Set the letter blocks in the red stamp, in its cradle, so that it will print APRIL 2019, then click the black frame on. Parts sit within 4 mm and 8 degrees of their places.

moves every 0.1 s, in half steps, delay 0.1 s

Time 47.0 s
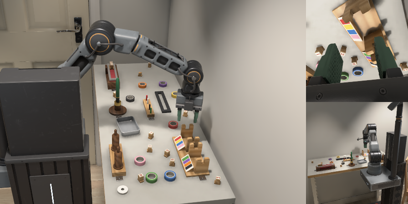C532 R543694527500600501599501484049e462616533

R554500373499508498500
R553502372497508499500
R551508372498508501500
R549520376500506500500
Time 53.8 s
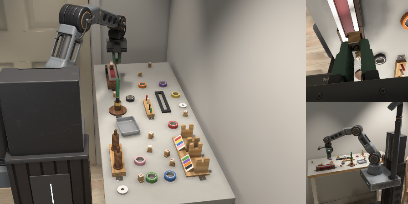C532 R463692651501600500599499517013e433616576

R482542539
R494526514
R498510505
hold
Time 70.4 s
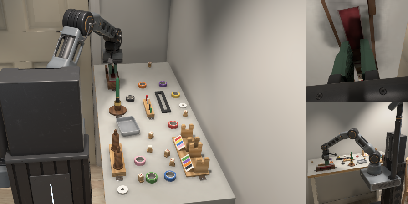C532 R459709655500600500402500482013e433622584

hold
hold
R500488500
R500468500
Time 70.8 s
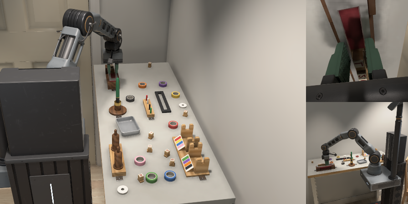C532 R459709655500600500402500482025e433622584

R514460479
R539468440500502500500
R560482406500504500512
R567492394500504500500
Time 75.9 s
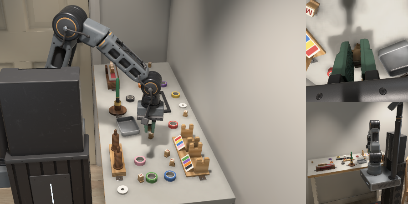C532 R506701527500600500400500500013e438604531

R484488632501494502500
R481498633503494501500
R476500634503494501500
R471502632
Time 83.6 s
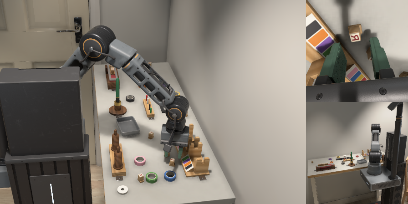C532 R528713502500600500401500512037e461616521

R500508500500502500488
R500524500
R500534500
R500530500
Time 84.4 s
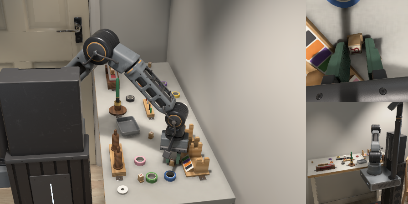C532 R529720502500600500401500513025e464619520

R500500500500500500474
hold
hold
hold
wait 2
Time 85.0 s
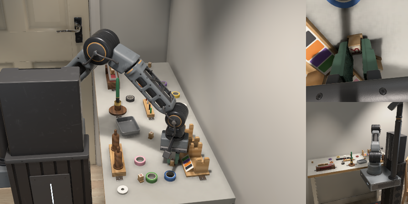C532 R529720502500600500401500513014e464619520

hold
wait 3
R499476503500494500500
R496452506500486500500
R487426527500470500500
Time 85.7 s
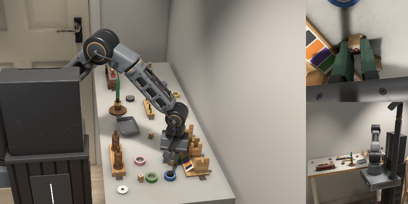C532 R529719502500600500401500511013e464618520

R476414550498454501500
R462418580498440501500
R451438602501434502500
R447458615501428502500
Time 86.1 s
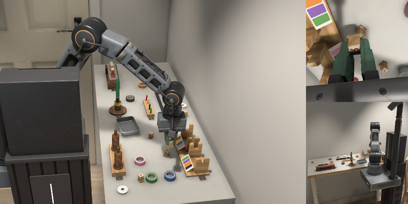C532 R524703512501600499402501481013e452610526

R444472619501424502500
R443484621501420502500
R441492622501416502500
R443498621503414501500
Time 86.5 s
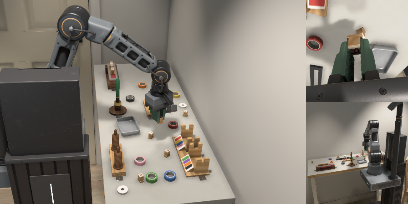C532 R512696536500600499426500432013e439604534

R442500620503414501500
R444500619500414500500
R444500619500414500500
R444502619501414502500
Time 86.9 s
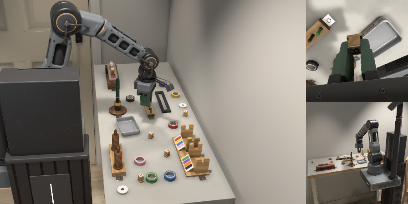C532 R501695561501600499480499402013e432602539

R445502616503414501500
R446502618503414501500
R444500619501414502500
R443502621501414502500
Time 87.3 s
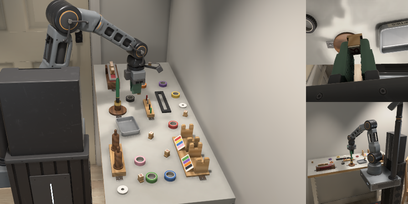C532 R489695586501600500541499409013e430602543

R442502624503416501500
R442502624503418501500
R442504624500420500500
R440508625500424500500
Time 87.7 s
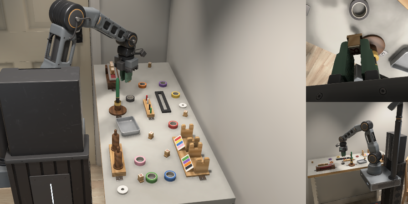C532 R477695611500600500586500449013e431605553

R442510624501430502500
R446514618503438501500
R451520606503446501500
R463526577503462501500
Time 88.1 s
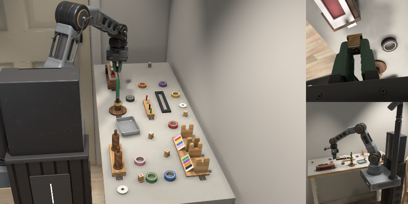C532 R466697636500600500600500498013e432610568

R478528545500478500500
R492520520500490500500
hold
hold
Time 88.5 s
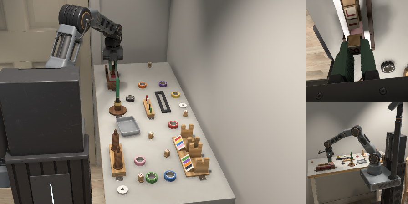C532 R460702647500600500598500518013e432615576

hold
hold
R501502497
R501508497
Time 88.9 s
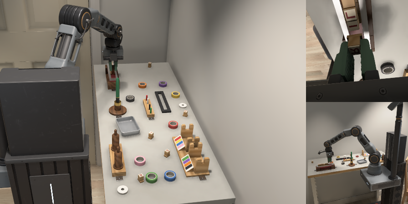C532 R460702647500600500598500518013e432615576

R502514499
R500520500
R500522500
R498520501
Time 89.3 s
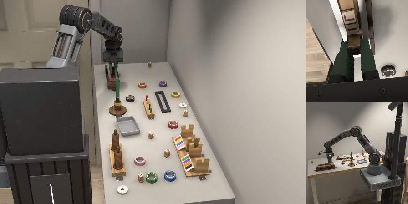C532 R460705647500600500598500518013e433616577

R499514503
R501512502
R501510502
R500510500
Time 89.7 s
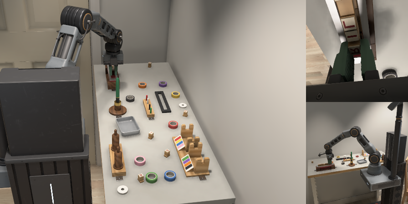C532 R461708647500600500598500518013e433617579

R500508500
hold
hold
R500500500500500500512
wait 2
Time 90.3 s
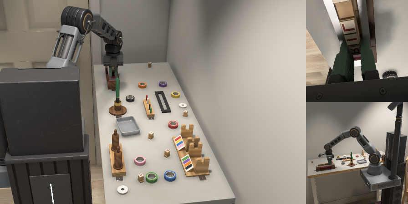C532 R460709647500600500598500518013e433618579

hold
hold
hold
R500496500
R500480500
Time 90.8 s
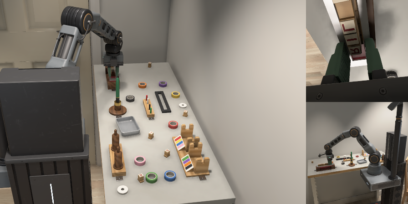C532 R460709647500600500598500518025e433618579

R505462497502502499500
R535466473503506501500
R569478446503510501540
R591490428505512502500
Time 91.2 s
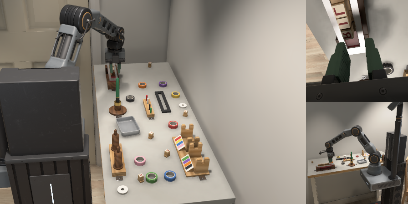C532 R465703644500600501599500515025e434615576

R598494423507516501500
R599498422506518499500
R602498423506518499500
R601498421506520499500
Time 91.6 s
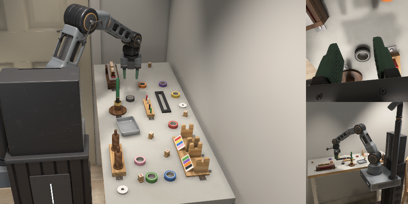C532 R486702627500600506600500503050e440612567

R599500422506520499500
R599502422506520499500
R600502424506520499500
R602502423508520498500
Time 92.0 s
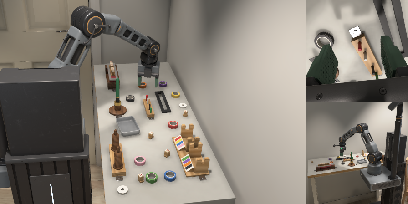C532 R507702611501599511599500489065e447612560

R599506422508520498500
R599510422506520499500
R598514425505518497500
R592524430505516497500
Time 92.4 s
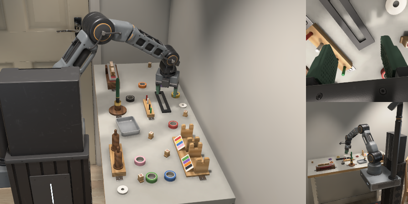C532 R528704594503599516597501475065e457615554

R579534439505512497500
R553538459504508498500
R526536480501506497500
R506522495
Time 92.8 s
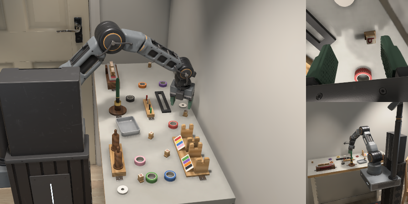C532 R542711583506598519594501467065e467622551

R500508500
hold
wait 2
R505508509500500500494
R507518519
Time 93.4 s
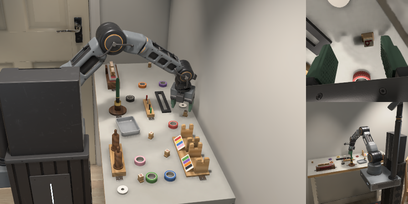C532 R542713583507598519594500466065e468623551

R507526519
R507524514
R505522509
R501520506
